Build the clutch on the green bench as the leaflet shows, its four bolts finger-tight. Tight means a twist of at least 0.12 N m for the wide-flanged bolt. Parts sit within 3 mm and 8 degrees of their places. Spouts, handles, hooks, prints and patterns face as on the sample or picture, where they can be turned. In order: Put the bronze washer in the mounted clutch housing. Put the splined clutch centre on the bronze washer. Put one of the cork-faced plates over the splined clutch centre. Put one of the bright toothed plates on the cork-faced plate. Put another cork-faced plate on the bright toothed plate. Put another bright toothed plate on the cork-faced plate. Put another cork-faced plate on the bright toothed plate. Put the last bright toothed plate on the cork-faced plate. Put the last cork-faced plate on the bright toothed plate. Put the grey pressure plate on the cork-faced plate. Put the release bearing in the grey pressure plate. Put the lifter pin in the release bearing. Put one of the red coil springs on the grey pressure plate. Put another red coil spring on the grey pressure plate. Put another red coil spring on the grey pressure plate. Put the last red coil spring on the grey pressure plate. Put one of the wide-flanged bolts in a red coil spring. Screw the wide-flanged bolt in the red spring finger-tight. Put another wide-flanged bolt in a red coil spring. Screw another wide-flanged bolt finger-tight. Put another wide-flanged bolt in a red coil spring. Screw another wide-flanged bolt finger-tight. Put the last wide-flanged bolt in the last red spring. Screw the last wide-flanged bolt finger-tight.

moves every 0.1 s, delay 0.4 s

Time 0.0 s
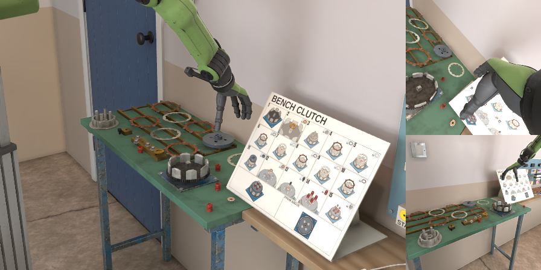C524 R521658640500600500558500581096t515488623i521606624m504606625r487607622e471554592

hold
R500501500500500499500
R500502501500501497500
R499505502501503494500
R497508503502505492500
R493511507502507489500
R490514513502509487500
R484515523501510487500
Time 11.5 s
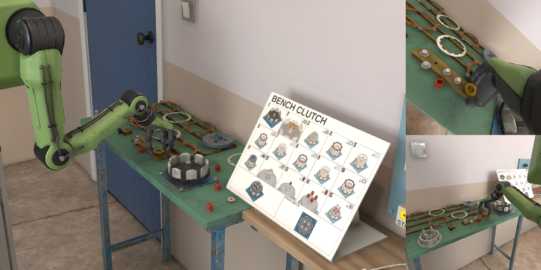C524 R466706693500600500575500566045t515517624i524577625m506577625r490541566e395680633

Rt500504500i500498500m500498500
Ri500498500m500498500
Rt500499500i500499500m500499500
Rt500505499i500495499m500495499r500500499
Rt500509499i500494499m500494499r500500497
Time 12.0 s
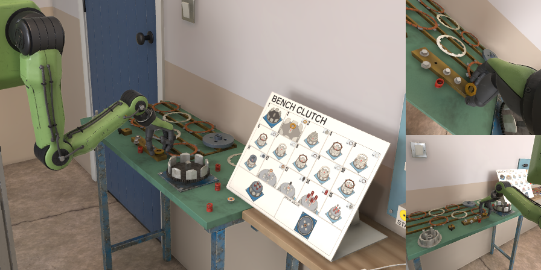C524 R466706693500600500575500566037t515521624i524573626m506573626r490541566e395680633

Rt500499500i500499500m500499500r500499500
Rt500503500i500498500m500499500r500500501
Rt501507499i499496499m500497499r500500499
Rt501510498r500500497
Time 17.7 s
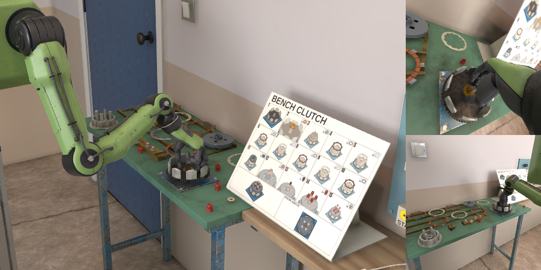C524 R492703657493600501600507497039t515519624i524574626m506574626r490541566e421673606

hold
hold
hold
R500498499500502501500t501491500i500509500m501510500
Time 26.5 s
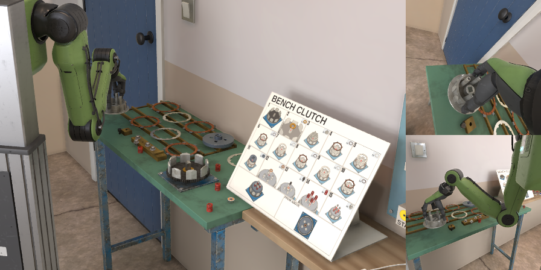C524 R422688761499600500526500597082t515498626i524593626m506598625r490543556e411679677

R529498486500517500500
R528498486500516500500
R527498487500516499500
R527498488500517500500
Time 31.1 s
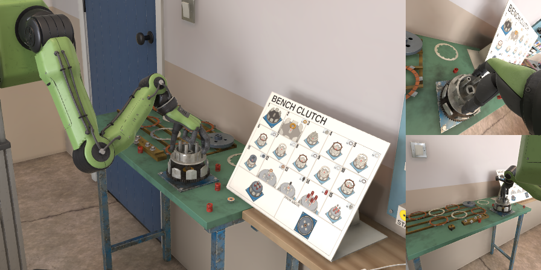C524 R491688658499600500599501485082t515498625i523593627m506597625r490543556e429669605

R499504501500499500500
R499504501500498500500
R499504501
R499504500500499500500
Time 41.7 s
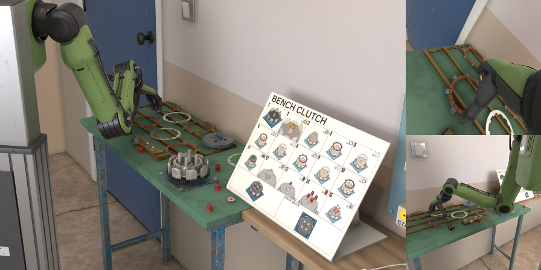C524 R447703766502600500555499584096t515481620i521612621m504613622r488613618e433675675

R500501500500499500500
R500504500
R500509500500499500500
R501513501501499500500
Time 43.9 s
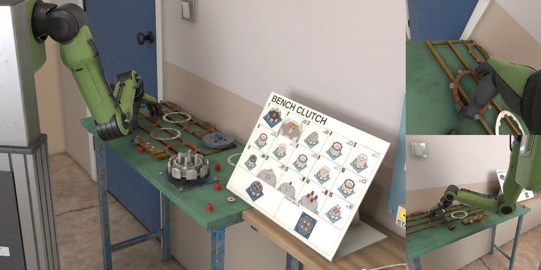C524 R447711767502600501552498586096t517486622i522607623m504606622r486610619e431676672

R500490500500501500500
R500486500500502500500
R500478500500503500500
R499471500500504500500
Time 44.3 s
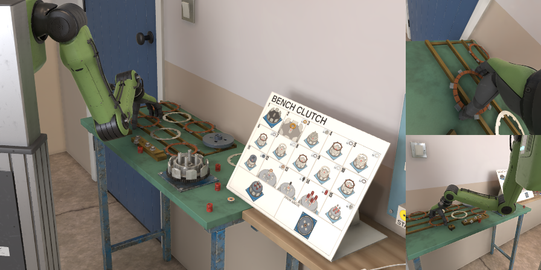C524 R447711767502600500552498586096t517486622i522607623m504606622r486610619e431676673

R494464498
R488463495
R482471492499497500500
R479482491499494500500
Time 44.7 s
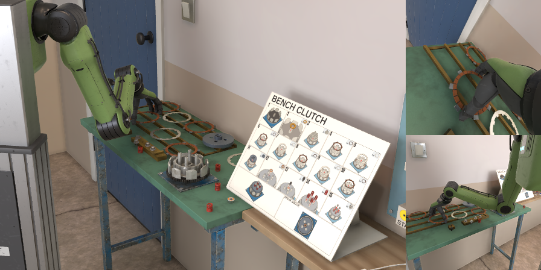C524 R447705767502600500554499584096t516485622i522606623m504606622r486610619e432675674

R482493492500494501500
R487498495500496501500
R494500498
hold
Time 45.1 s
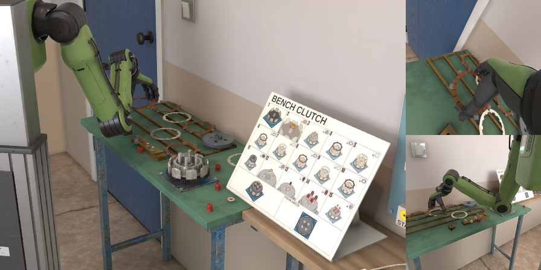C524 R443690765502600500555499584096t516485622i522606623m504606622r486610619e432675677

R499501500
hold
hold
hold
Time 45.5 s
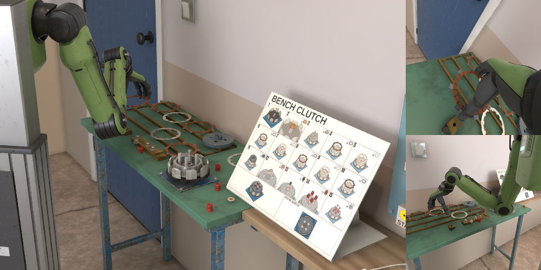C524 R438688762502600500549499587096t516485622i522606623m504606622r486610619e429676676

B500500498
B500500491
B500500481
B500500470
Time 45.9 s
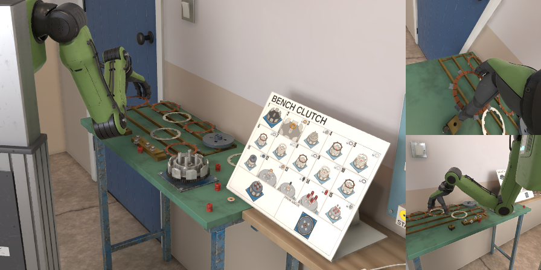C524 R437689762501600500549499587096t516485622i522606623m504606622r486610619e429676676

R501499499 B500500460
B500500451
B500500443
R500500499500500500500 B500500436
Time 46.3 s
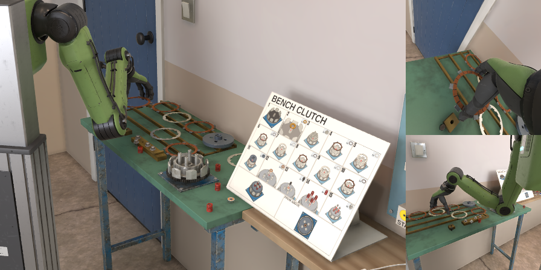C524 R441689759501600500552499585096t516485622i522606623m504606622r486610619e429676675

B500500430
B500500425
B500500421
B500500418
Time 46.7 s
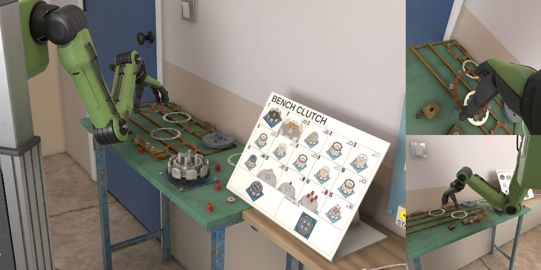C524 R456689746501600500565499576096t516485622i522606623m504606622r486610619e431676665

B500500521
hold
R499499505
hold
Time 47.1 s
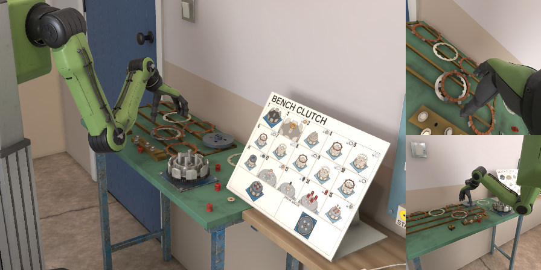C524 R473689722501600499580499560096t516491624i522605624m504603622r486607620e431676649

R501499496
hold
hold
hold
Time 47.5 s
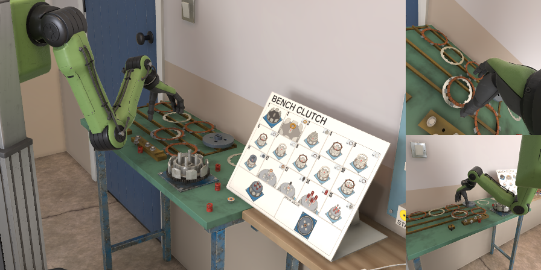C524 R468689732501600499575500566096t516492624i522605624m504603622r486607620e431676652

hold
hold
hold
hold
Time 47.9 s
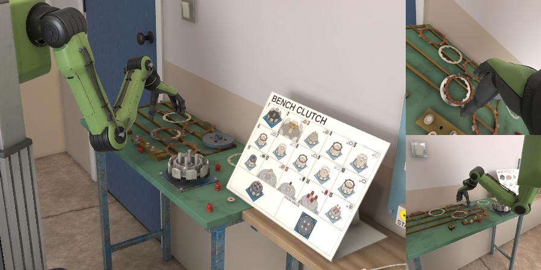C524 R468689730501600499576499565096t516492624i522605624m504603622r486607620e431676652

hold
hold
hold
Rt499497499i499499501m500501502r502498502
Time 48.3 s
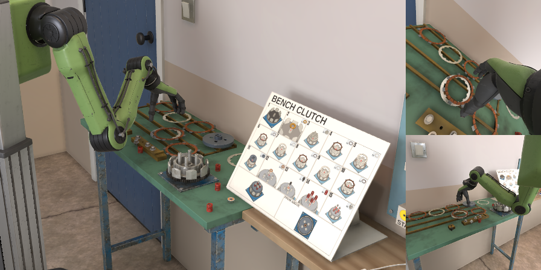C524 R469689729501600500576499565096t516492624i522605624m504603622r486607620e431676652

Rt499489495i499508497m500511499r502507498
Rt500485493i499512493m500518492r501511494
Rt502480489i500524484m500524485r500520486
Rt502482487i500518487
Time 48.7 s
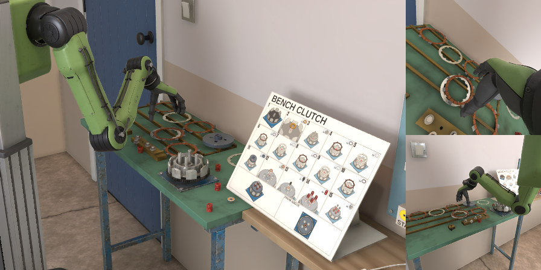C524 R469689730501600500576499565096t516491624i522605624m504603622r486607620e431676652

Rt499488490i500510492
Ri500503496r500505495
Rt499499497r500503497
Ri500501499
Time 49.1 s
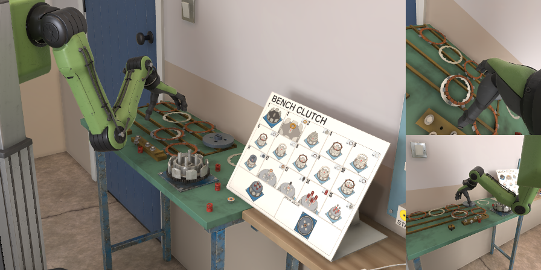C524 R468689730501600500576499565096t516472615i521623613m504625612r487623611e431676652

Rt500500499 B500500497
B500500486
B500500468
R500500499 B500500452
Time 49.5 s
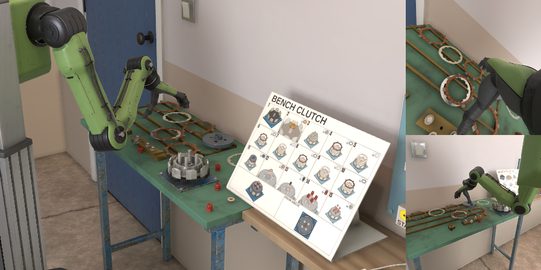C524 R468689730501600500576499565096t515464606i521629607m504630608r487630605e431676652

B500500447
R500500499 B500500453
B500500469
hold
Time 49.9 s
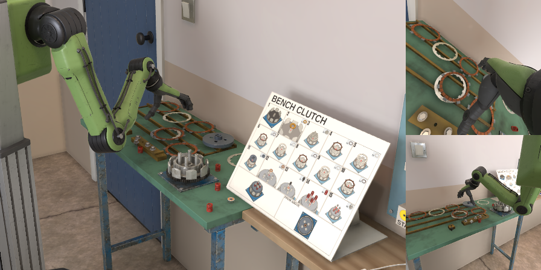C524 R473689723501600499580499561096t515464606i521630607m504630608r487631604e431676649

R500500502
R500500501
hold
hold
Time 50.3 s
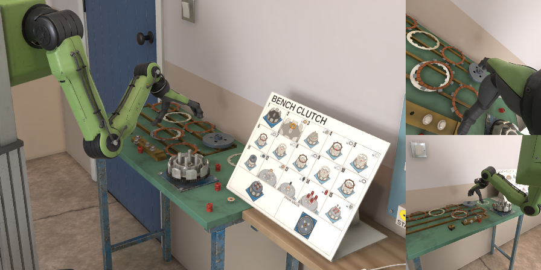C524 R480689709501600499586499551096t515464606i521630607m504630608r487631604e429676639

hold
R499502505500498500500t500505506i500494506m500493506r500494506
R499504512501495499500t500512510i500488510m500487510r500488510
R498508523502491498500i500488510m500487510r500488510
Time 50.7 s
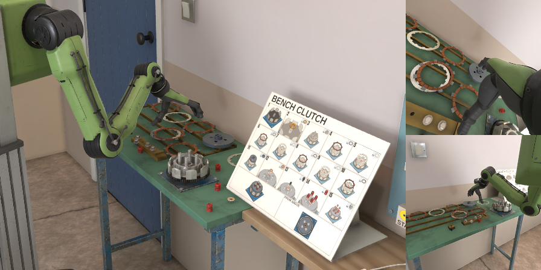C524 R480689710501600499586499551096t515464606i521630607m504630608r487631604e430676639

R497512532502487497500t500509506i500488508m500489508r500488508
R496517542503485497500t500505503i500494504m500495503r500495504
R496519547504485497500t500504502i500496502m500496502r500496502
R496517545504487497500t500504502i500498501r500498501
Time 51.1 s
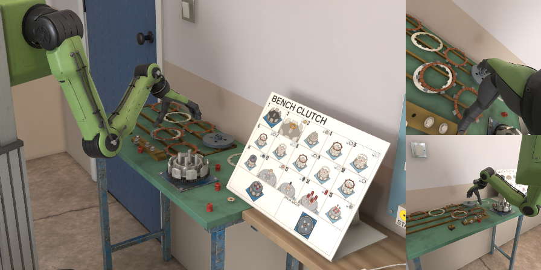C524 R479690713502600500583498555096t515472613i521621614m504621616r487622612e428677641

R496514538504490497500t500501501i500496502m500497501
R497510527503494498500t500509503i500490504m500494502
R498506517502496499500t500498499i500501500m500501500
R499503508t500499500
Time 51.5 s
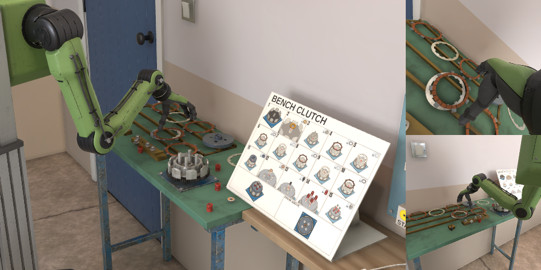C524 R478697731506600505570492571096t515479618i521613620m504613621r487614618e422678652

Ri500505498m500503499
hold
R499500500
R499501500
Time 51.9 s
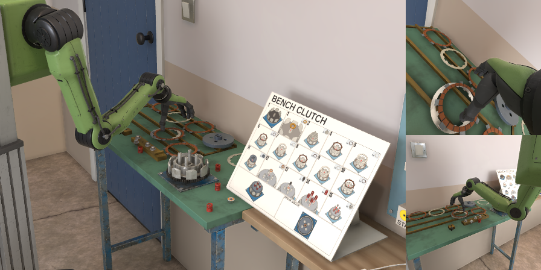C524 R477701741508599509563488577096t515483620i521609622m504611623r487613618e419677660

R500505501
R501510501
R500512500
R499510499
R497507497
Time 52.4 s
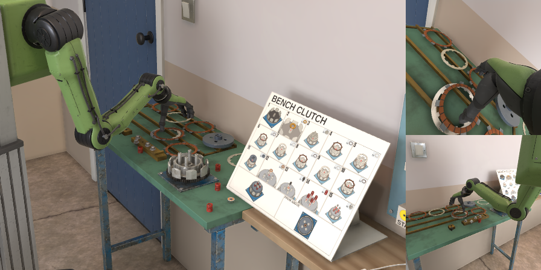C524 R477701741508599509563488577096t515482620i521612621m504612622r487613618e419677660

R496504496
R496501495
R497500496
R498500497
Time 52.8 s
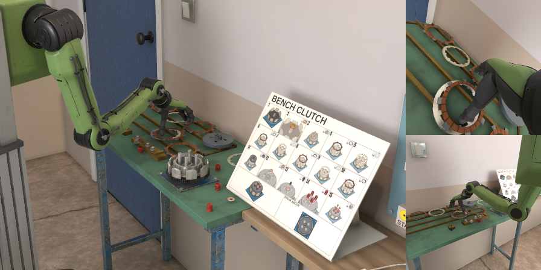C524 R477706741507599509563488577096t515482620i521612621m504612622r487613618e418678659

hold
R500495501
R501490502
R501487502
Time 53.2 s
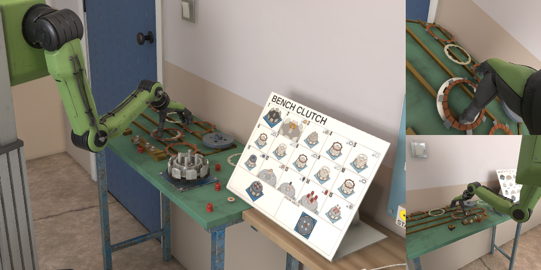C524 R476706739507599509563488577096t515482620i521612621m504612622r487613618e417678657

R501489501
R501492501
hold
hold
